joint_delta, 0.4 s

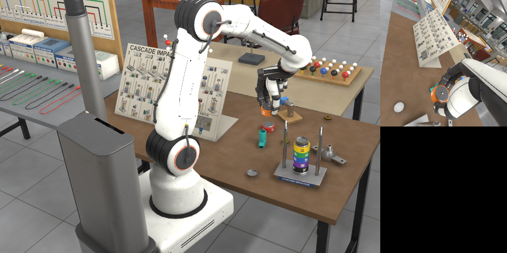R joints 8 13 111 31 61 -115, 580 64 260, 0 1 -100, 47 88 1, 49, tips 22 31 176, 34 101 179, 9 101 178, -14 61 80, -31 59 73. Torso joints 572. Base. Camera -611 -814 1083, 58 63 -52, 71 -70 -7

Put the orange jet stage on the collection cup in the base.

R598561409432601422485t502514498i499491498m500495499r500500500l501500500 B500500500
